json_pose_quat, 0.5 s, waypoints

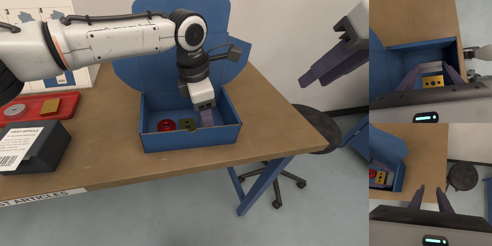R 447 -334 172, 42 1 -91, 3 -100 0, 40. L 481 -108 22, 1 -24 -97, -100 -4 0, 76. Base. Head -6 46. Camera 150 -8 375, 69 -7 -72, -10 -99 0
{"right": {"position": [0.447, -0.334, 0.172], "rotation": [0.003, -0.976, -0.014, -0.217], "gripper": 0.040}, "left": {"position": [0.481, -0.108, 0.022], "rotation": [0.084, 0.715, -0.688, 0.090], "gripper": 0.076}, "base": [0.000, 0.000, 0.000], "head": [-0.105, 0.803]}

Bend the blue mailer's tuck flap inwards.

{"left": {"position": [0.481, -0.107, 0.019], "rotation": [0.082, 0.715, -0.689, 0.087], "gripper": 0.091}, "head": [-0.108, 0.802]}
